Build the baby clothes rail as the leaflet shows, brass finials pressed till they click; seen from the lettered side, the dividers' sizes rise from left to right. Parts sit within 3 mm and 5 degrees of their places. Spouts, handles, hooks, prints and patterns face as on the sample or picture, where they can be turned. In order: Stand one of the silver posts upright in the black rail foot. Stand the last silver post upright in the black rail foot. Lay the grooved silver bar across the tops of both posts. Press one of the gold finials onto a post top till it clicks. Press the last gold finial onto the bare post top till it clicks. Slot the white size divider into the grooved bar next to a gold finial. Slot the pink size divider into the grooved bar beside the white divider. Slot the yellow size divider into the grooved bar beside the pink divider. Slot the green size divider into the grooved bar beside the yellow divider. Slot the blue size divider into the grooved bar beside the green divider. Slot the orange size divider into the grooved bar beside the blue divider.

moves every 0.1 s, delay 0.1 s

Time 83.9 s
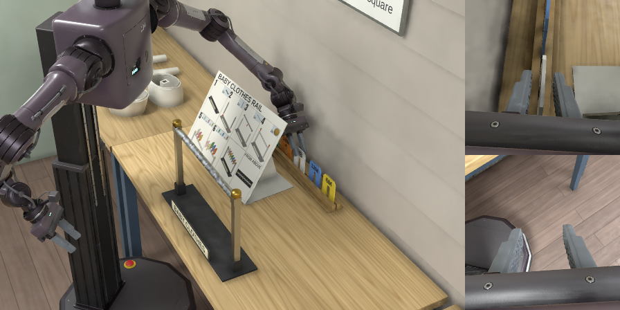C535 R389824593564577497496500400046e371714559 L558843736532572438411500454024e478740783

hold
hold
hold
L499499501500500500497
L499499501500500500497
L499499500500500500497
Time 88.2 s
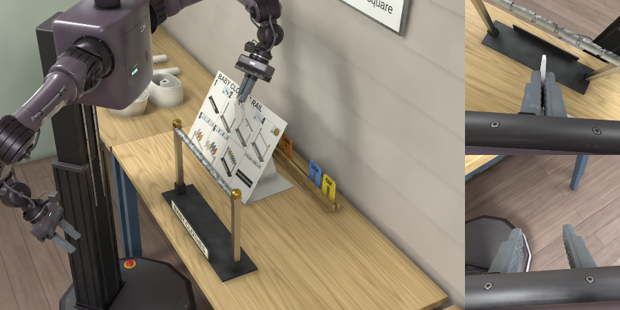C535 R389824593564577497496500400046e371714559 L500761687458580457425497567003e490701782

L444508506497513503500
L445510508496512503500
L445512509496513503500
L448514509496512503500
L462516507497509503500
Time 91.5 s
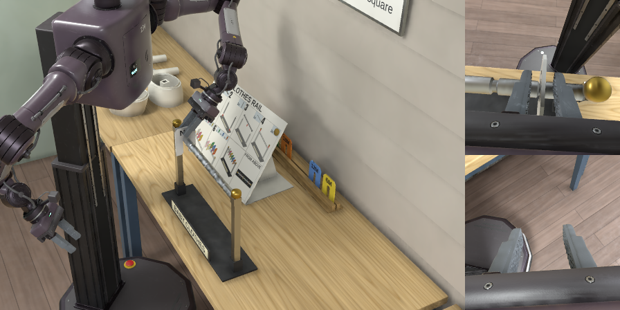C535 R389824593564577497496500400046e371714559 L457793690439572468454500589024e489717782

hold
L500484501
L502471502500499500500
L510473507502493498500
L521481514504486496500
L532488522505483496500
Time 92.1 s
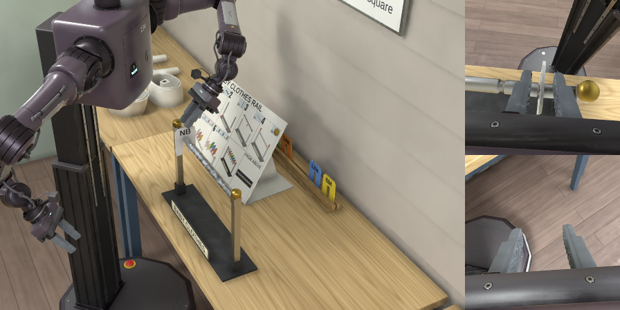C535 R389824593564577497496500400046e371714559 L460784691441573466450499586024e487713786

L540494528504483497500
L545498530503485497500
L546500531503486497500
L545500531503486498500
L544501531502487498500
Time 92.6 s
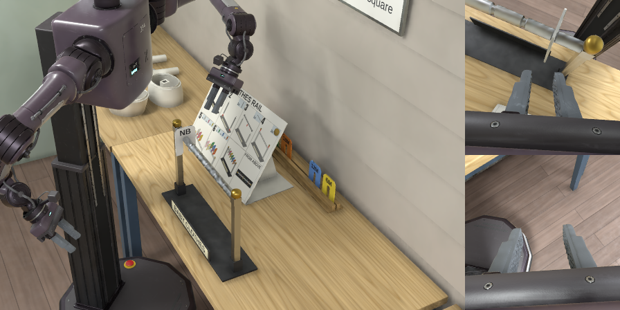C535 R389824593564577497496500400046e371714559 L481781706458580456426498567024e473709799

L544501532502486498500
L542502533502485498500
L541502535501485498500
L539503537500485498500
L536503539500483498500
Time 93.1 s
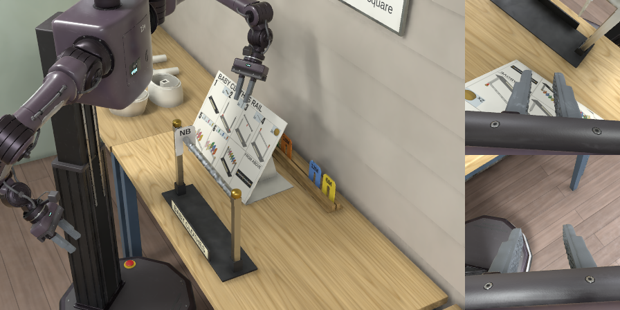C535 R389824593564577497496500400046e371714559 L505781724473582449410498544024e465708803

L532504541500482498500
L526506542500482498500
L521508544499482498500
L516513545498482499500
L511519546497483499500
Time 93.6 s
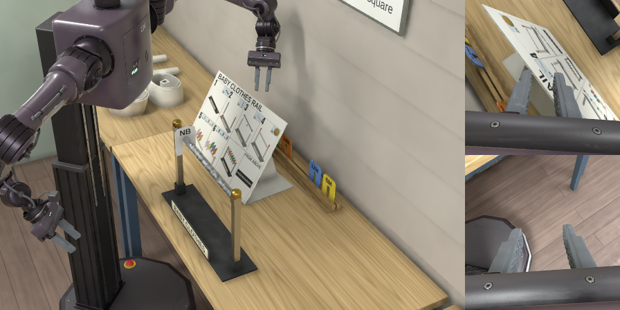C535 R389824593564577497496500400046e371714559 L522784747494582443401501513024e457707807

L507525545497484499500
L505529544498486499500
L503531542498487499500
L501533540497488499500
L499534539497489499500
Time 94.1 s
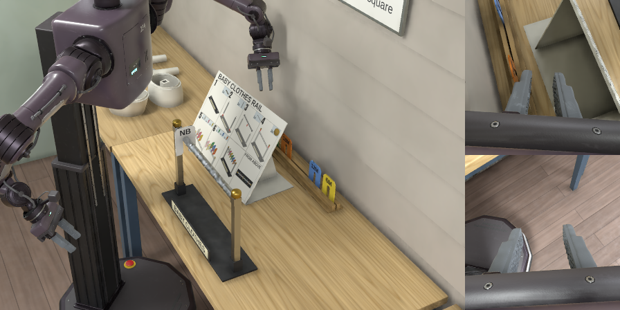C535 R389824593564577497496500400046e371714559 L526799772512579439401502484024e451706809

L498535538497489499500
L498534536497490499500
L498533534497491499500
L499529528498492500500
L499524521498494500500
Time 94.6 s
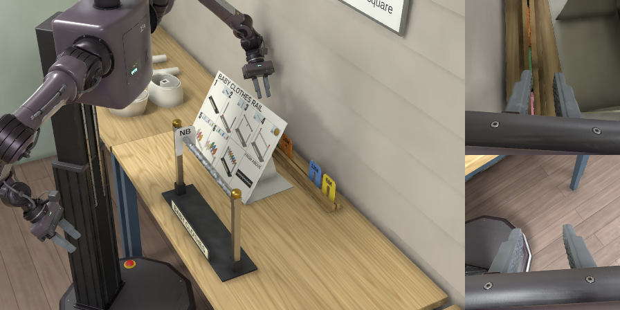C535 R389824593564577497496500400046e371714559 L526818792524575438406501465024e456710807

L500522518498495499500
L499521516498495499500
L499521512498496499500
L498519508499497499500
L497512505
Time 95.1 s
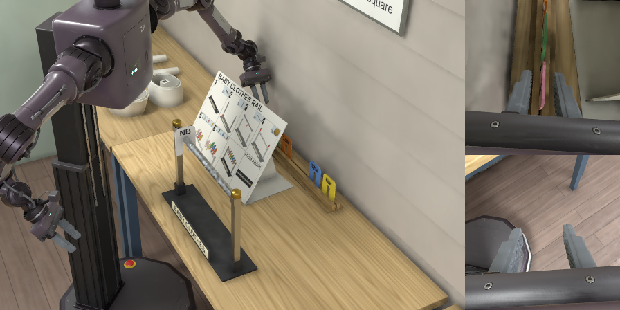C535 R389824593564577497496500400046e371714559 L526831802530572438410499457024e463725801

hold
hold
hold
hold
hold
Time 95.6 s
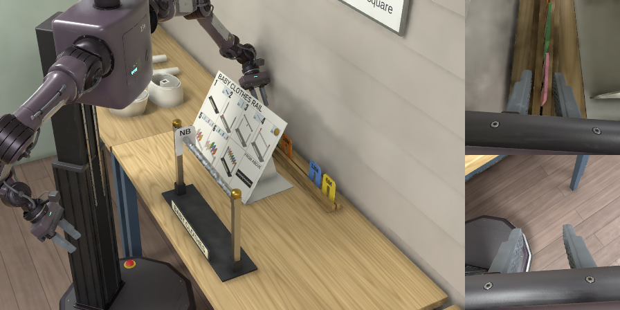C535 R389824593564577497496500400046e371714559 L525834804531572438411500455024e463730800

L499499499
L498498498
hold
hold
hold
L502510490500499500500
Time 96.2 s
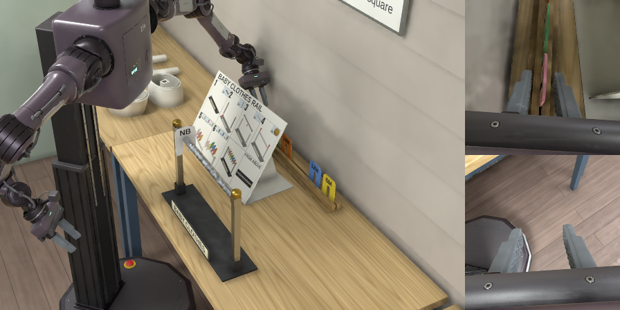C535 R389824593564577497496500400046e371714559 L525834803531572438411500455024e463729800

L504520481
L503522485
L501517496
L498510500
L498503500
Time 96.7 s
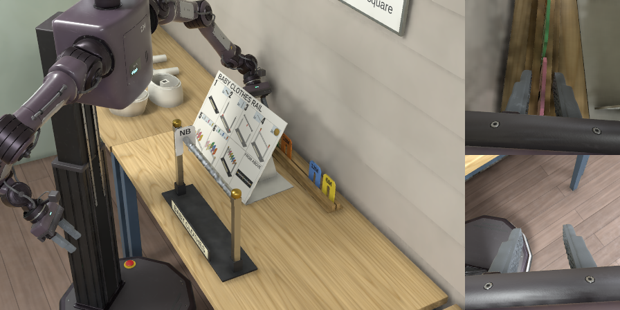C535 R389824593564577497496500400046e371714559 L527843798531572438411500455024e464736796

hold
L499499500500500500497
L499499500
hold
L499499500500500500497
